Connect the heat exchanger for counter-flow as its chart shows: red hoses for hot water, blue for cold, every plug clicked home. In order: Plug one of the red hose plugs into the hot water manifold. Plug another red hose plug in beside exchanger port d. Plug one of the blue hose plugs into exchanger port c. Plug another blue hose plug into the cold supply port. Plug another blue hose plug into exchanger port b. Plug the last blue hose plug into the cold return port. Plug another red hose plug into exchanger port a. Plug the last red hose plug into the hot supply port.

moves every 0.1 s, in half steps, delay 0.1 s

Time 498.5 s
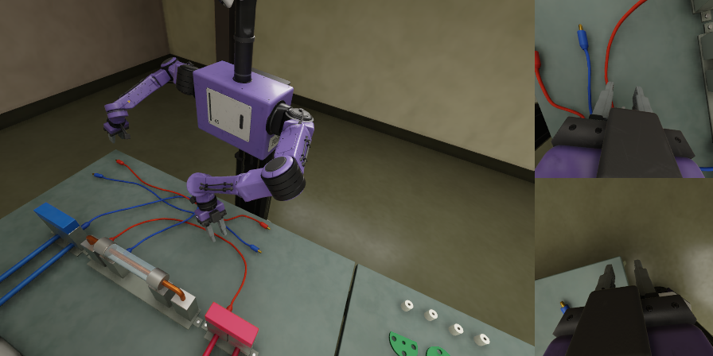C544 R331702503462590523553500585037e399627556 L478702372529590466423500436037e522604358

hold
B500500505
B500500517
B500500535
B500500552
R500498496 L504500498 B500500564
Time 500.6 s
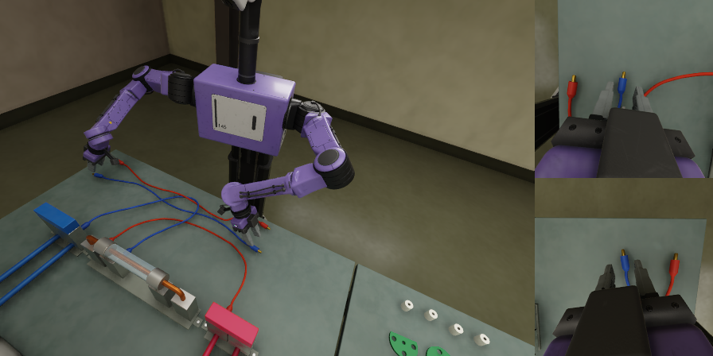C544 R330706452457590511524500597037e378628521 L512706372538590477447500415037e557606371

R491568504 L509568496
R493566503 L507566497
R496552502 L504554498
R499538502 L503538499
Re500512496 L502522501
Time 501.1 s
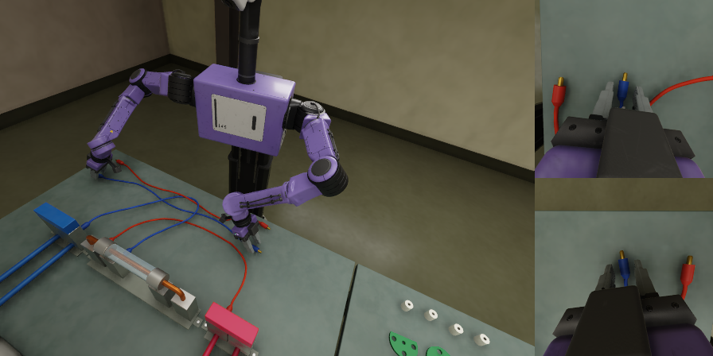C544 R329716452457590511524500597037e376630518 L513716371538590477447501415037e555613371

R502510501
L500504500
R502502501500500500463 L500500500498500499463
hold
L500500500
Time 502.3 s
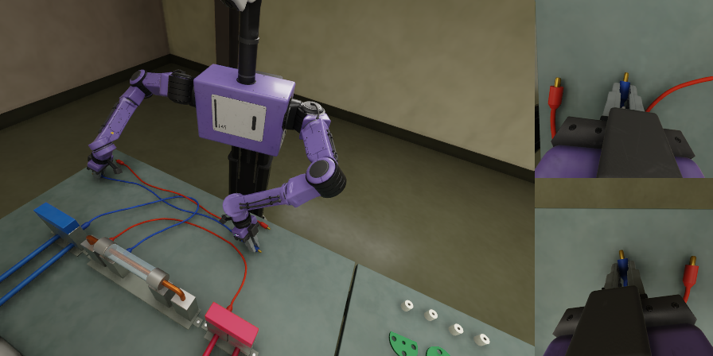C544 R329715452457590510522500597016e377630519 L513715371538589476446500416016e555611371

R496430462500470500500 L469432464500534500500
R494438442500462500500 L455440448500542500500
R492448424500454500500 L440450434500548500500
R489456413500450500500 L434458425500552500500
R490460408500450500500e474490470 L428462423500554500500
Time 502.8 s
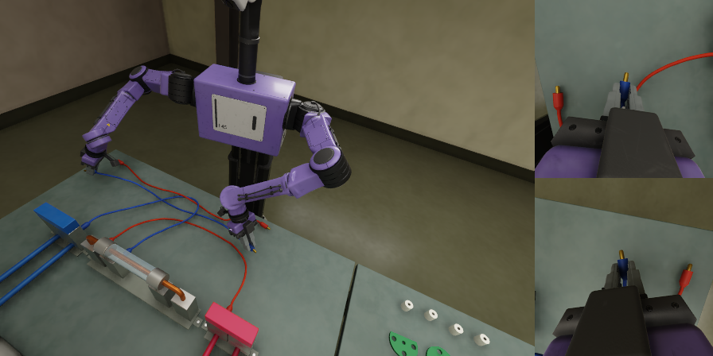C544 R328704443456590500500500600016e375626518 L505704363531589467427500432016e553602372

R491460406499448502500e473494464 L429464422500556500500e486484500
R495462407499448502500 L426464422499556502500e487486501
R499466407499448502500 L427466425499556502500
R509474407500448500500 L421472434499556502500
R522484410500448500500 L414480445500556500500
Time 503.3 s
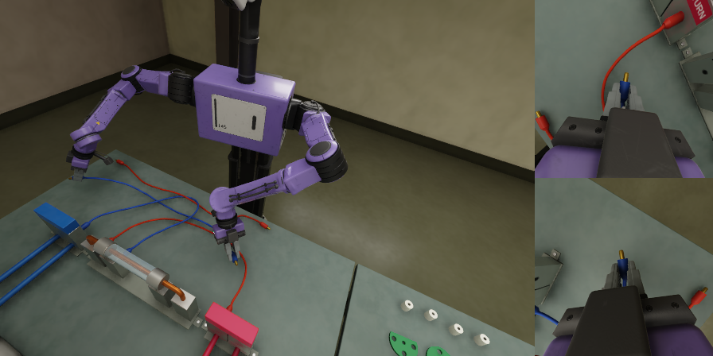C544 R327696423458589484463500593016e369624510 L490696347515589458406500466016e550599372

R537494412500450500500 L404490461500556500500
R547500414498450499500 L396500474500554500500
R555506417498448499500 L392504484499554502500
R558508416498448499500 L390508487499554502500
R556514419500448500500 L392512488499556502500
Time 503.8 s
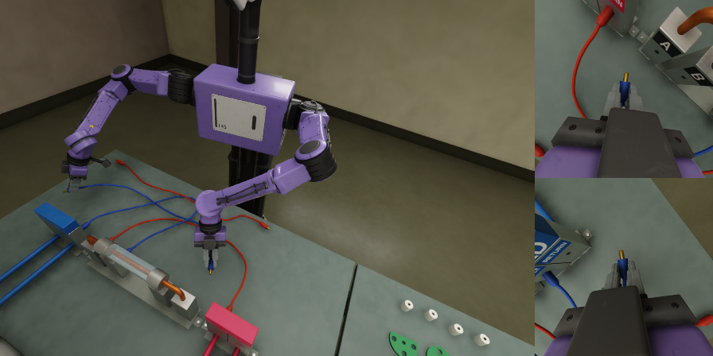C544 R334696408465589472437500578016e364620501 L472696341501589455400500499016e541601372

R555520421500448500500 L393520489500556500500
R549532427500450500500 L402530490502554501500
R542540434500452500500 L414540490502550501500
R532538449500462500500 L434542492501540503500
R522532465498472499500 L454536494499530502500
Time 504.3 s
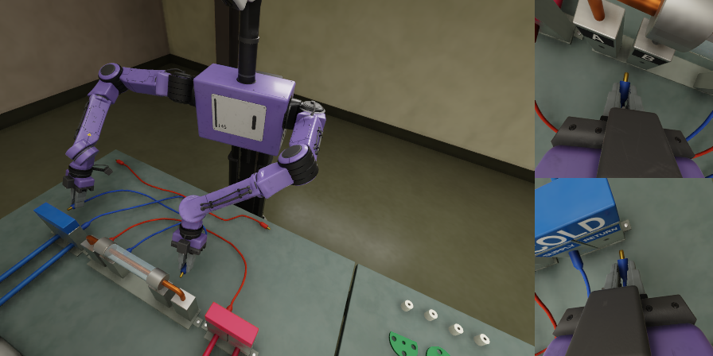C544 R343701393476589462415499552016e360615488 L453701339485590458406500534016e531609374

R513520480498484499500 L475524498499518502500
hold
R502502497500496500500
R502500501
hold
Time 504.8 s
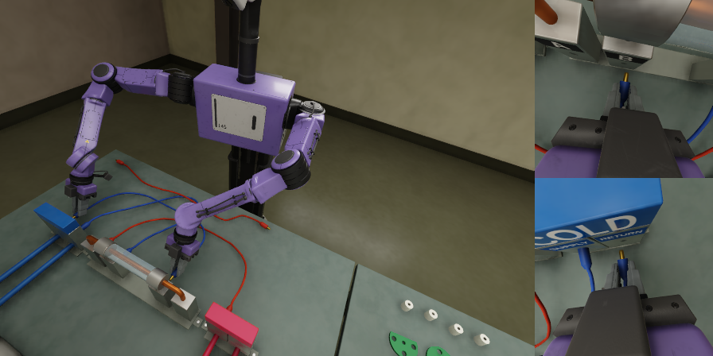C544 R346705390480589460410500543016e359614485 L448704339480589460410500544016e530611374

hold
L503500492
L504498486
L506498480
L504500479
L500500481
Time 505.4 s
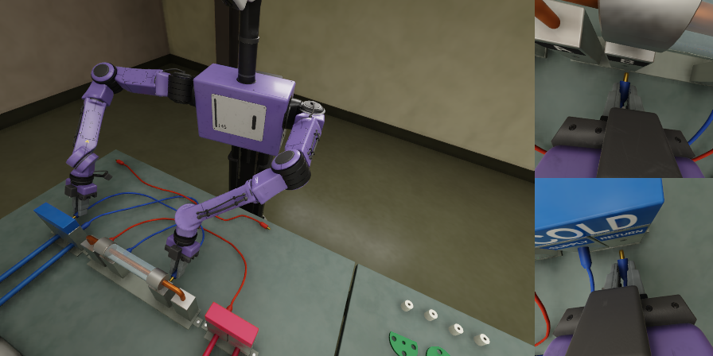C544 R346705390480589460410500543016e359614485 L449704337480589460410500543016e530612374

L495500482
L491498480
L489498476
L486498470
L483498463497500501500
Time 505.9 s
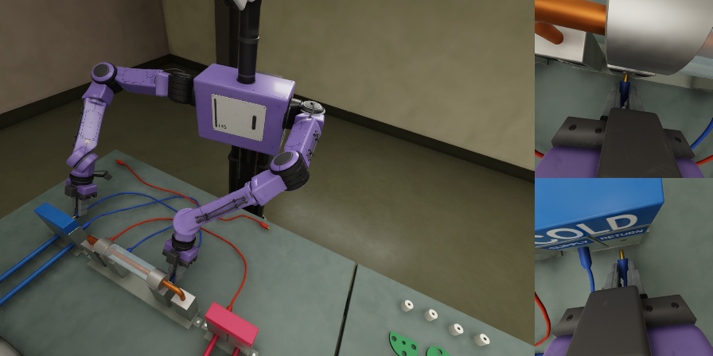C544 R346704390480589460410500543016e359614485 L448705333481590460410500543016e528614375

L478498453494500501500
L477498447493500503500
L475498446492502505500
L479498451
hold
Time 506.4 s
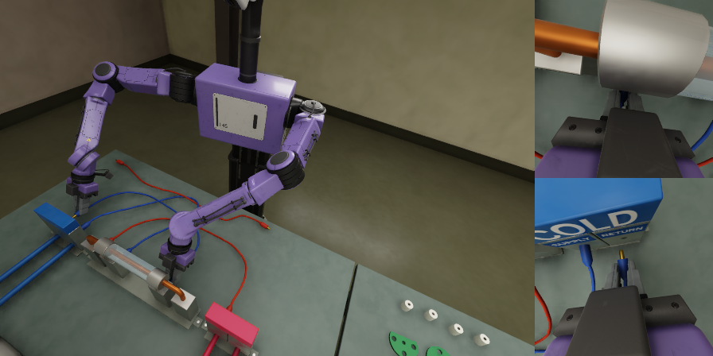C544 R347703391480589459410500543016e359614485 L447704331482591462410500543016e525616376

R492510490 L480498457
L486500470
L494500487492500505500e513498494
L501502498
R497506493 L505502508
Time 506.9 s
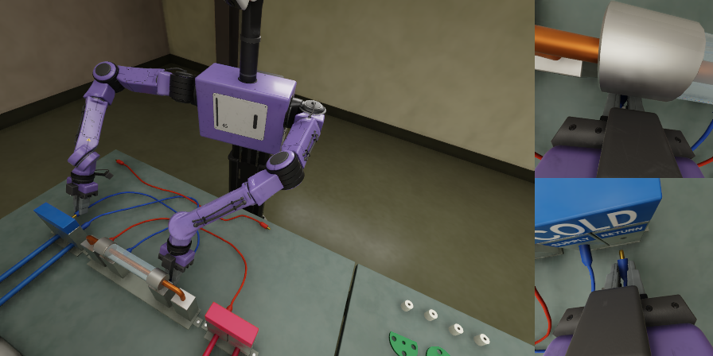C544 R346704390480589459410500543016e359614485 L446704330481590461410500543016e527615375

L505502510
hold
R503498499 L506502509
hold
L506502509504500498500
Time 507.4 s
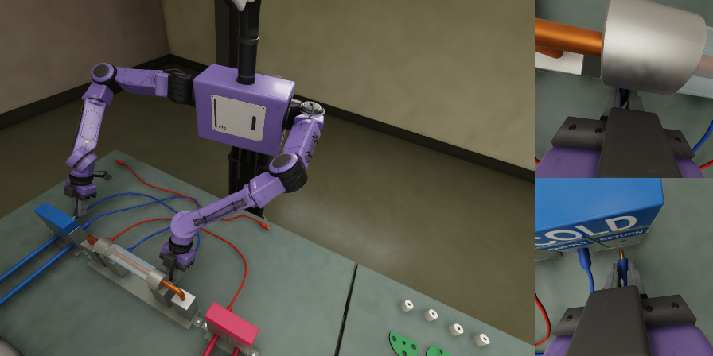C544 R345705390480589460410500543016e359614485 L446704330479589458410500544016e528614374

hold
hold
hold
R494496498 L505502510501500498518
R488496497501500498500
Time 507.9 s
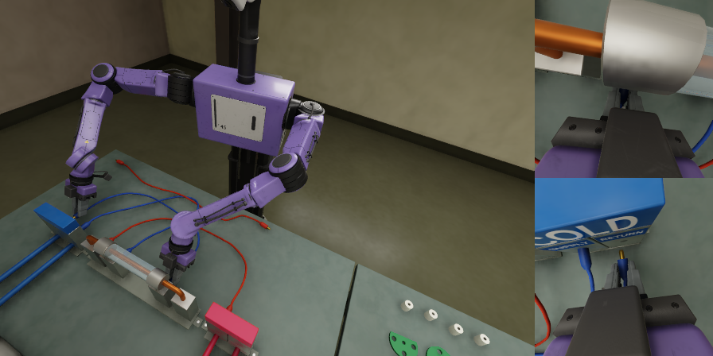C544 R345705389480589460410500543016e359614485 L447705331480589459410500544028e528615375

R484496492 L503498507501500498500
R484498488
R486500484
R489500484 L500500500
R490498482 L502492504
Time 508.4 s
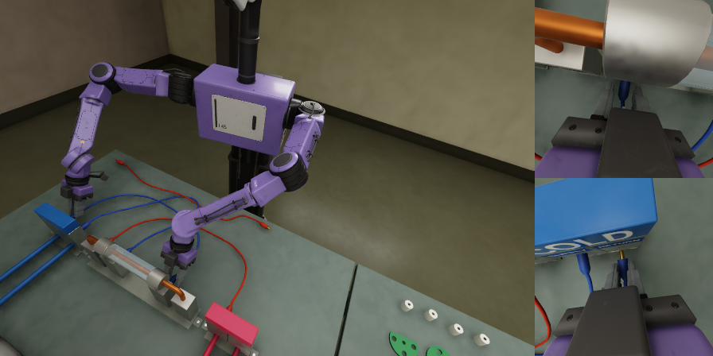C544 R343704387481590460410500543016e359613481 L447704332481589460410500544034e528614375

R491498477 L505482508
R487498473499500502500 L509464515
R482498465 L511450524
R477498457496500502500 L514442530
R477498454 L517442537
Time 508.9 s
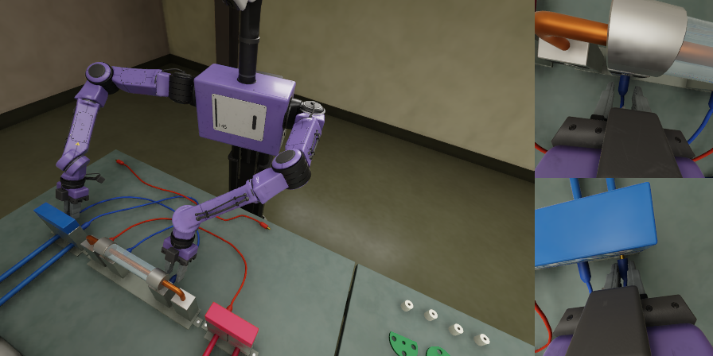C544 R341704385481590461410500544016e358611476 L448699335480589459410500544034e531609374

R476498452 L520450543
R480498457492500505500 L523460546
L519474538
R481498459 L516488524
R488498471492500505500 L508498510
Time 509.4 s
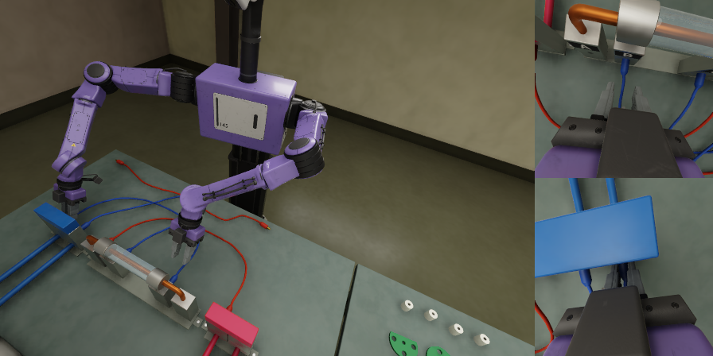C544 R341704383482591462410501544016e359610472 L453689345480589459410500544034e537600373

R494498484
R499500494495500504500
R503500502 L497504493
R504500505 L498502496
L497500498
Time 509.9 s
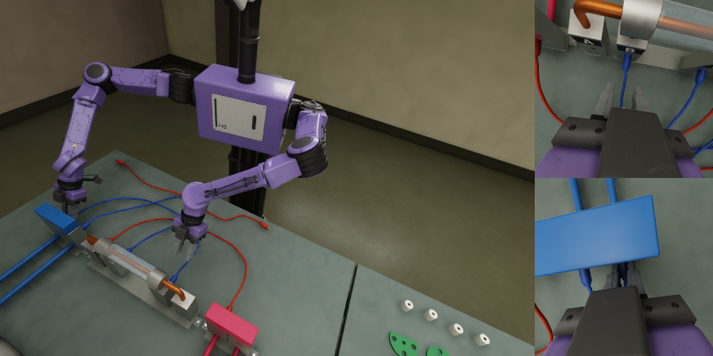C544 R341704383481590462410499544016e358611476 L454689345481589459410500544034e538599373

hold
R502500504 L497500501
L499500502
hold
hold
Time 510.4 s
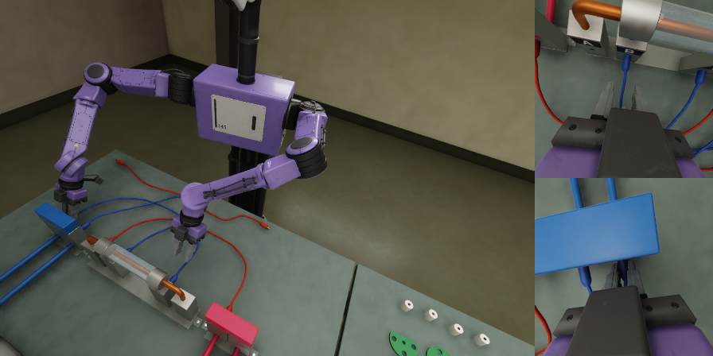C544 R341704384481590460410500543016e358611477 L453689345481589460410500544034e538599373

hold
hold
R503498507 L502498504
hold
R504498505 L505498503
L503498502
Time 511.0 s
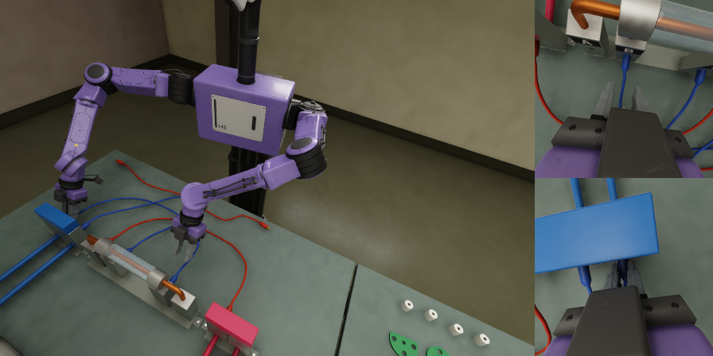C544 R340704384481590460410500543016e359611477 L453689345481589460410500544034e538599373

hold
hold
R503498507501500498518
hold
R502498504
hold
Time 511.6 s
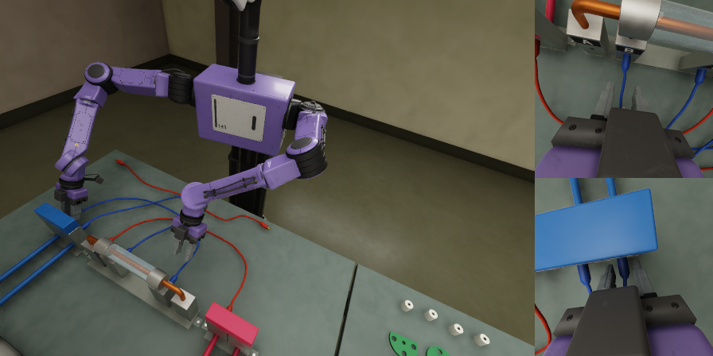C544 R341704385481590460410500543034e359611478 L454689345480589460410500544034e538599373

R501500498 L502500501
R502490504 L507502504500496500500
R507474511 L516502512500490500500
R512452526499504502500 L532504525500480500500
R515436540499508502500 L547508537500472500500
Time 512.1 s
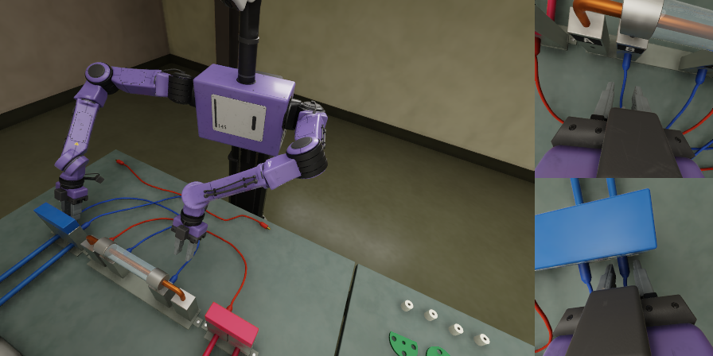C544 R341702385481590460410500543034e359612481 L455689346482589459409500541034e538598373

R513440558500518500500 L560510547500464500500
R509456572500528500500 L567512552500460500500
R503478585500538500500 L568512553500458500500e517494499
R501496593500546500500 L570514554500458500500
R497506598500552500500 L569514556500458500500
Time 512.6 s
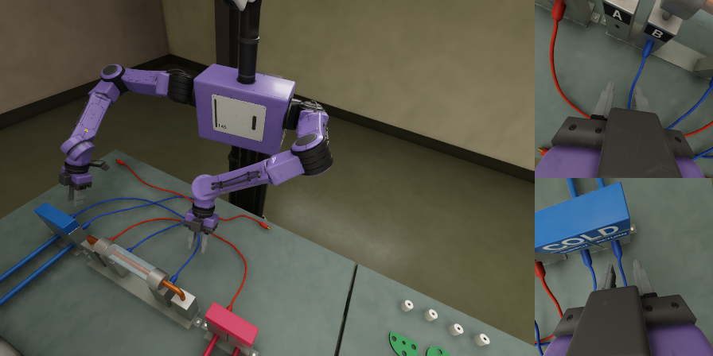C544 R343693399474590464419500559034e364621499 L468691356493589456401500516034e542596373

R499510599502554501500 L569514556500458500500
R498512600502556501500 L569514556500458500500
R498512600502554501500 L569514556500458500503
R498512600500554500500 L571514557501456498500
R501512600500554500503 L571514557501456498500
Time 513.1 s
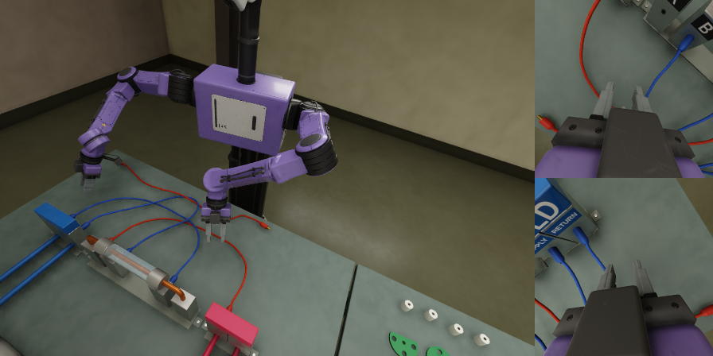C544 R343695416464590474442500582034e371626513 L480694366504589455400499490037e544596373

R501512600500554500500 L571514557501456498500
R501510600500556500500 L568514557500458500500
R500510602502556501500 L568514557500458500500
R501510603502554501500e547508549 L568514557500458500500e519518493
R502512601502554501500e548508544 L570514558501458498500
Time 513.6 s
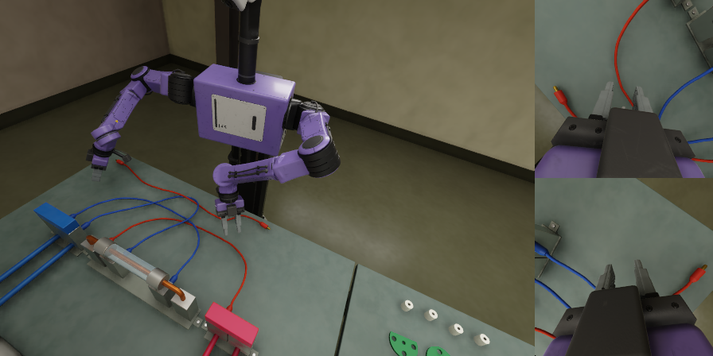C544 R343697436457590489476500597037e380628523 L493696376516589458407499462037e546597372

R502512601500554500500e552508545 L570514558501458498500
R502512601500554500500e550504541 L568512557500458500500
R504512602500554500500e543490537 L568514557500458500500
R504512602502554501500e532474532 L568514557500456500500
R504510602502554501500e521452527 L567514559500458500500
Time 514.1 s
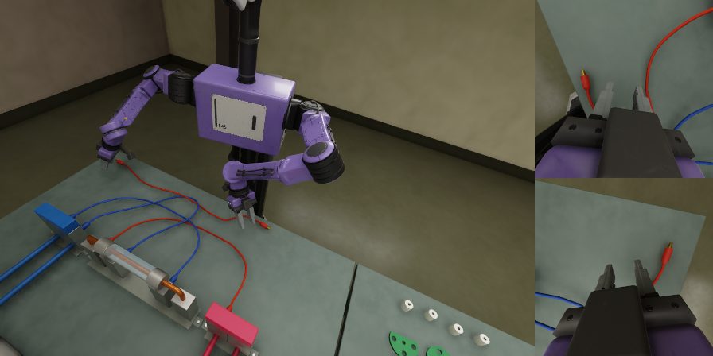C544 R343700455456590505511501599037e389628532 L506699388527589465422499438037e551602372

R505510598502554501500e512444522 L565512558501458498500
R503508592500550500500e512442519 L563512554500462500500
R504508576500542500500e507454511 L552510545501468498500
R502506556500530500500e505464508 L540508535500476500500
R502504534 L524504522
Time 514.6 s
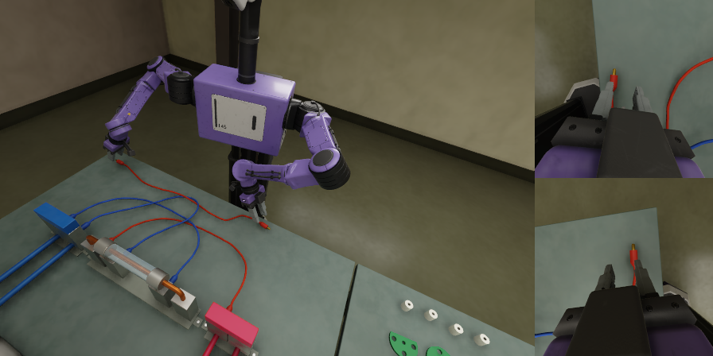C544 R344702473460590519543500590037e392618535 L518701398536590473440500420037e556606371

hold
R498500506500504500500
hold
hold
hold
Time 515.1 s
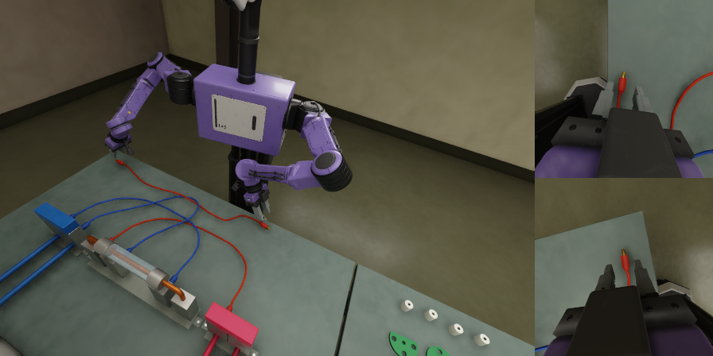C544 R344702476461590521548500588037e392617535 L520702400537589475444500417037e557607371

hold
hold
L499500497
L499502497
hold
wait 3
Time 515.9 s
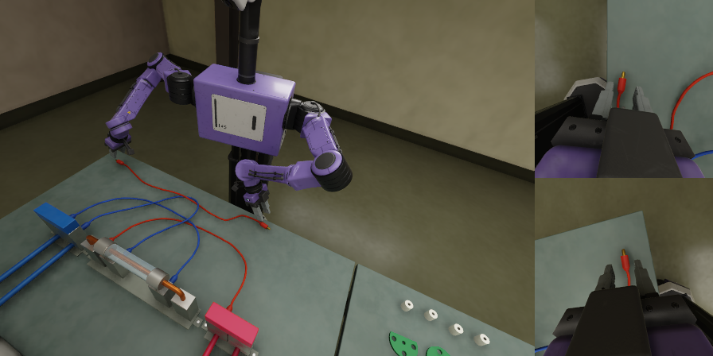C544 R344702476461590521548500588037e392617535 L520702400537589475444500417037e557607371

R499510502 L501510498
R496522502 L504522498
R492544505 L508544495
R490560505 L508560495
R492568505 L508568495
R495566504 L507566497
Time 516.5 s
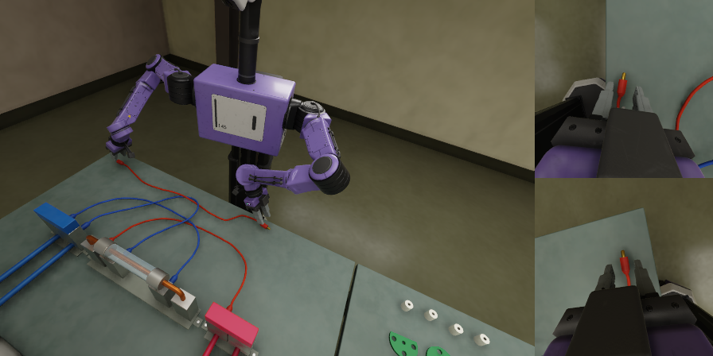C544 R343710477461590521548500588037e390620534 L521710399537589475444500417037e555612371

R497552501e489524488 L504554498
R499538502e494520491 L502540501
Re499516494
hold
hold
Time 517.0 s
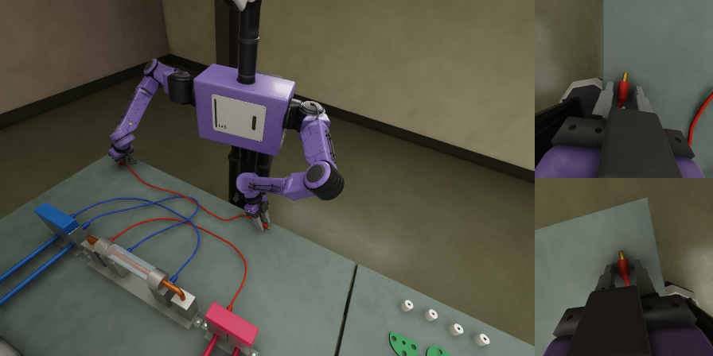C544 R343717477461590521548500588037e388623532 L522717399537589474444500417037e554617371

R500502500500500500463 L502502501500500500463
R500500500
hold
L500500500
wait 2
R500486500500496500500 L500492500
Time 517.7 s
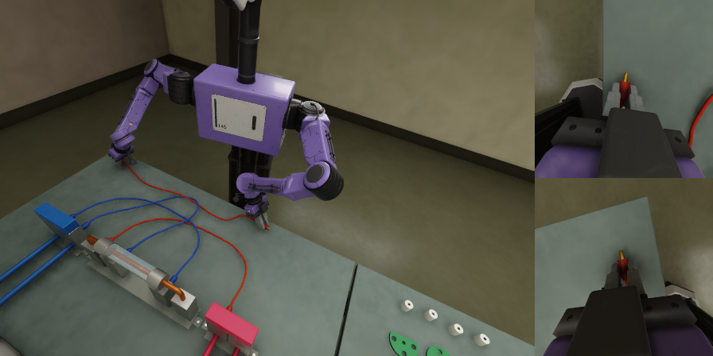C544 R343718477461590521548500588016e388623532 L522718399537589474444500417017e554617371

R500472496500492500500 L500482500500502500500
R502450485500486500500 L500466500500506500500
R509434468500480500500 L499452497500510500500
R517434435500474500500 L498446489500514500500
R527442401500470500500e460488470 L493446477500518500500
